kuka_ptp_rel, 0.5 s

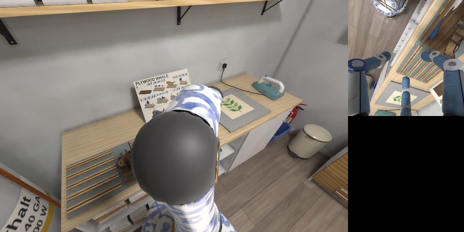R joints -88 15 -135 130 14 56 -54, 295 -188 220, 8 -6 -99, 100 0 8, 67, tips 0 -41 147, 36 21 146, -36 21 147. Torso joints 521. Base. Camera 12 110 731, 64 -36 -68, -50 -87 0

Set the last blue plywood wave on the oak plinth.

PTP_REL {A1 7.82, A2 -17.14, A3 15.42, A4 -12.15, A5 -16.11, A6 5.20, A7 15.85}
GRIP(66.9)
